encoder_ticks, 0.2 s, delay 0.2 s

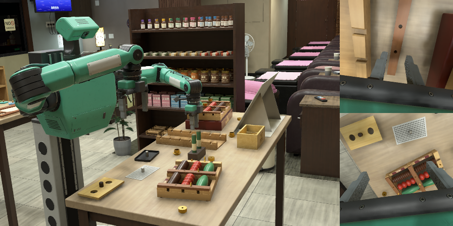R joints 109 35 -86 111 -70 98 -102, 489 -109 271, 0 0 -100, 0 100 0, 110. L joints 110 100 -117 127 82 -86 35, 362 490 43, 0 0 -100, -11 99 0, 34. Torso joints 568. Base. Camera 1423 -1167 608, -57 78 -24, 81 58 -5
3292,2445,1068,3307,1254,3165,884,110,3299,3183,711,3497,2983,1073,2444,34,568,0,0,2048

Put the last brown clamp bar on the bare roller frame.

3292,2445,1068,3307,1254,3165,884,110,3294,3182,708,3499,2979,1080,2447,34,568,0,0,2048
